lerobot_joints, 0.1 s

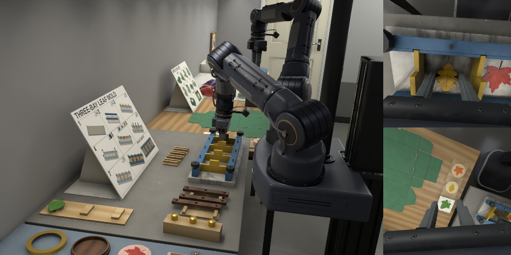R joints -68 -13 -121 73 -23 83 99, 203 -642 313, 0 0 -100, -42 91 0, 36. L joints -47 83 26 67 -45 59 -95, 308 -283 32, 0 0 -100, 3 100 0, 45. Torso joints 589. Base. Camera 187 1147 570, 16 -94 -31, -98 -18 3
{"right_j1.pos": -67.6, "right_j2.pos": -13.2, "right_j3.pos": -121.0, "right_j4.pos": 73.1, "right_j5.pos": -22.7, "right_j6.pos": 83.0, "right_j7.pos": 98.9, "right_grip.pos": 33, "left_j1.pos": -46.6, "left_j2.pos": 82.6, "left_j3.pos": 25.7, "left_j4.pos": 66.9, "left_j5.pos": -44.7, "left_j6.pos": 59.3, "left_j7.pos": -94.9, "left_grip.pos": 41, "t1.pos": 589.2, "forward.pos": 0.0, "left.pos": 0.0, "turn_left.pos": 0.0}

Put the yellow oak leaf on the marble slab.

{"right_j1.pos": -67.6, "right_j2.pos": -13.2, "right_j3.pos": -121.0, "right_j4.pos": 73.0, "right_j5.pos": -22.7, "right_j6.pos": 83.1, "right_j7.pos": 98.9, "right_grip.pos": 33, "left_j1.pos": -46.6, "left_j2.pos": 82.6, "left_j3.pos": 25.7, "left_j4.pos": 67.0, "left_j5.pos": -44.7, "left_j6.pos": 59.3, "left_j7.pos": -94.9, "left_grip.pos": 48, "t1.pos": 589.2, "forward.pos": 0.0, "left.pos": -0.2, "turn_left.pos": 0.0}
